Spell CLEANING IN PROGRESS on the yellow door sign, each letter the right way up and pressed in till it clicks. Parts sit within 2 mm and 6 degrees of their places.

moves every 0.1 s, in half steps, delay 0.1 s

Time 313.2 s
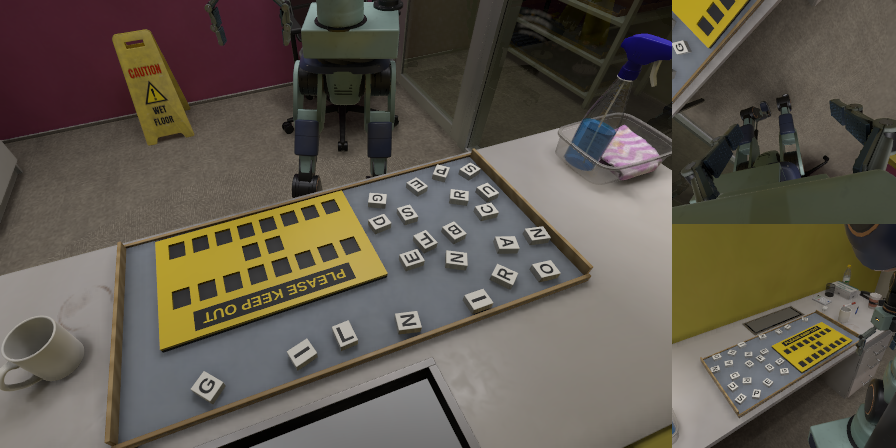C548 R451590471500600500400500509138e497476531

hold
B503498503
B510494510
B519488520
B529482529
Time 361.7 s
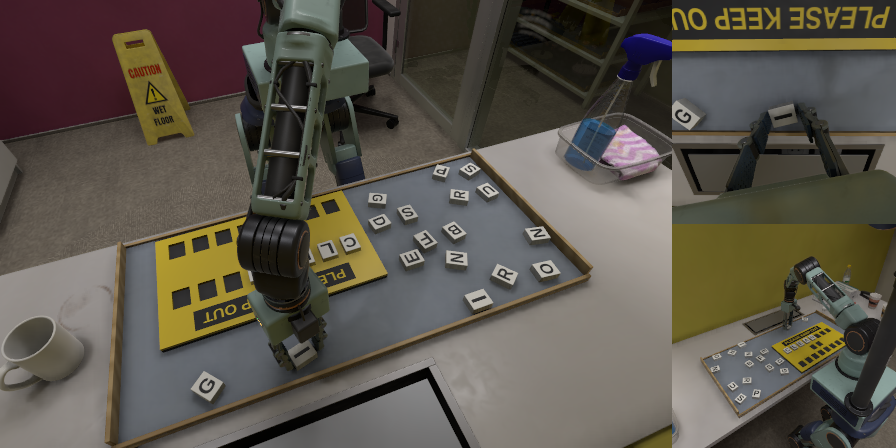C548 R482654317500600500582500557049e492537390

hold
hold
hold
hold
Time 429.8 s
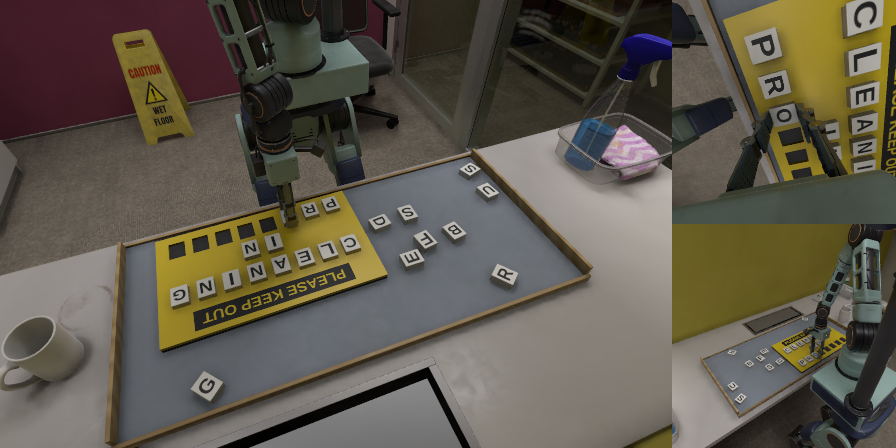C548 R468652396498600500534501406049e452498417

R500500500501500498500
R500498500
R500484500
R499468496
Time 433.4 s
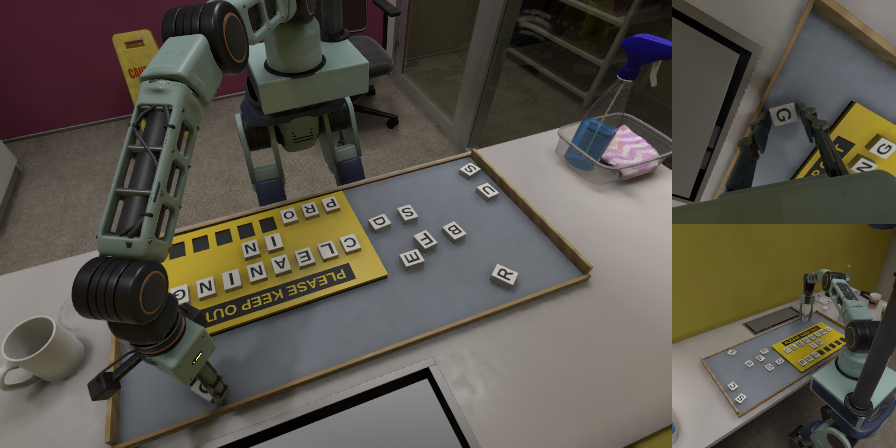C548 R444653303500600501411499545049e454555385

hold
hold
R500498500500500500481
hold
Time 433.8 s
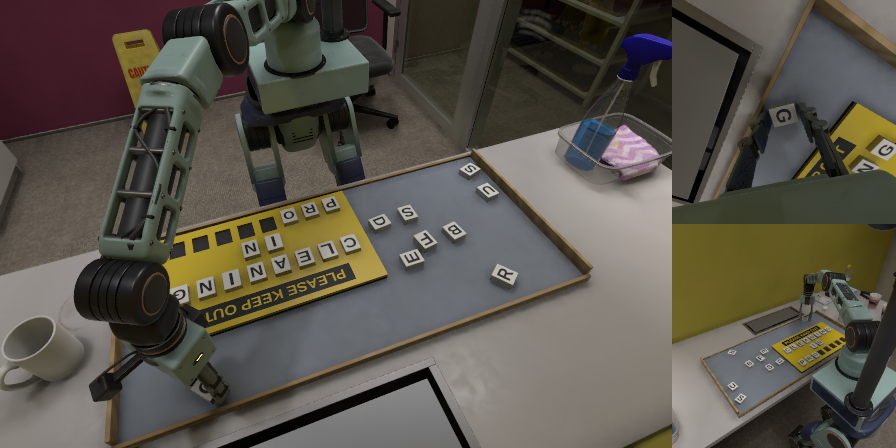C548 R444654303500600501411499545049e454555385

hold
hold
hold
hold
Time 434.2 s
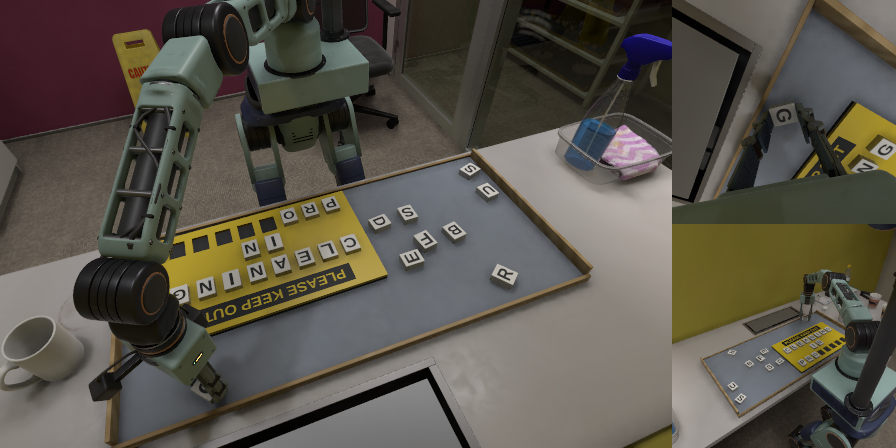C548 R444653303500600501411499545041e454555385

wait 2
R500480500
R499460502500498500500
R502454513500488500500
R506464530500476500500
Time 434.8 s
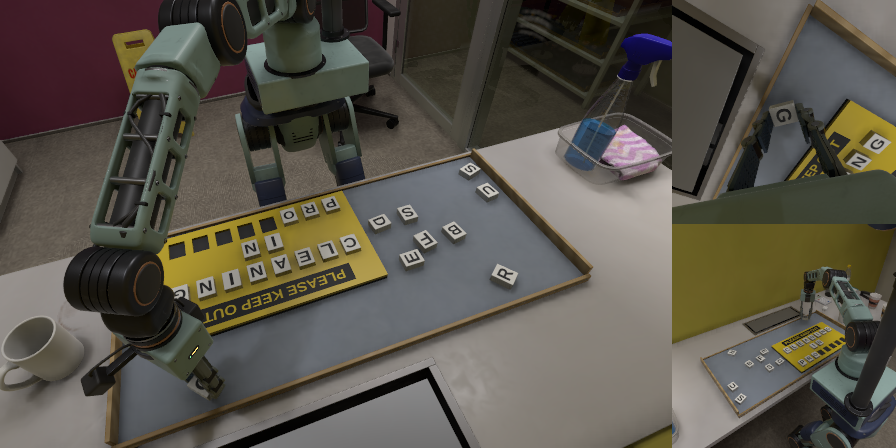C548 R444647304500600500409499542041e454548386

R509476552500460500500e481412529
R513484572500444500500
R514490586501434498500
R517494597503426499500
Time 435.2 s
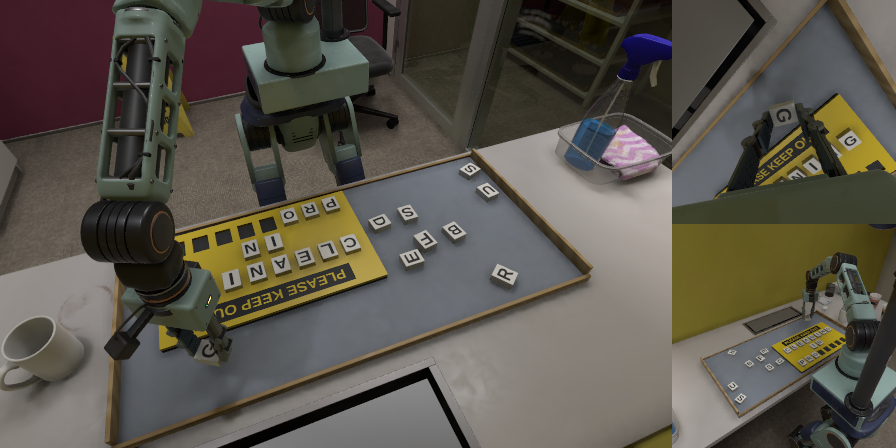C548 R446643319499600499400499503041e449528394

R517496602504424499500
R517498602504424501500
R516500599502424501500
R516500599503424499500
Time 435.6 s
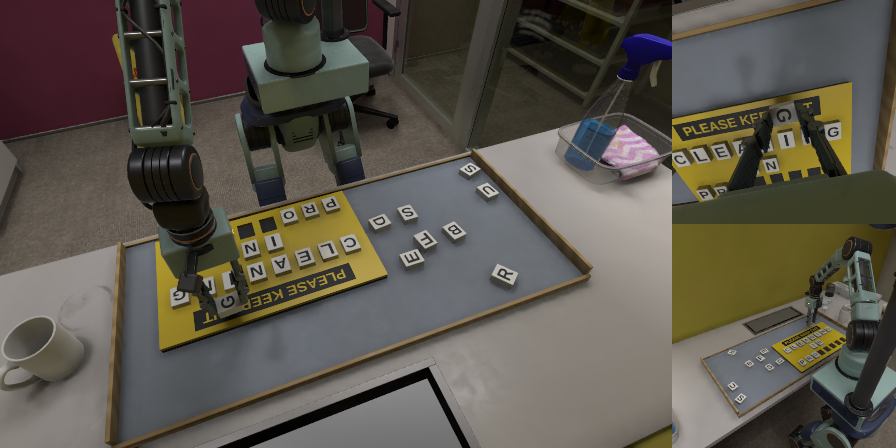C548 R449642338499600499411498454041e446516403

R516498599504426499500
R515500601504424499500e476464549
R516500599503424499500e476468549
R516500599503424499500e481468546
